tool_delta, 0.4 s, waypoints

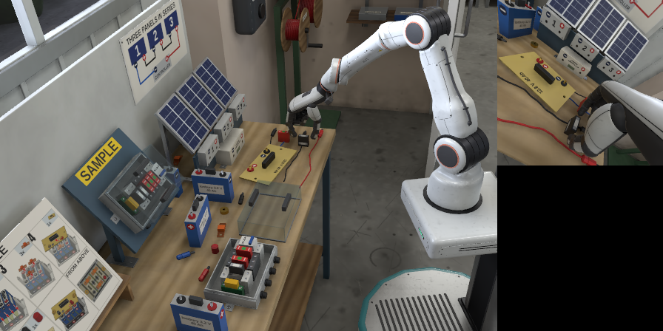R 115 1051 1651, 1 100 0, -94 1 33, 32, tips 22 30 177, 22 103 178, 9 62 105, -14 57 94, -31 56 85. Base. Camera 1102, -5 58 81, 100 9 0

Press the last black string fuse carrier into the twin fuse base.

R500501504501500500489t500508500i500491500m500500500r500500499l500500499 B500500500
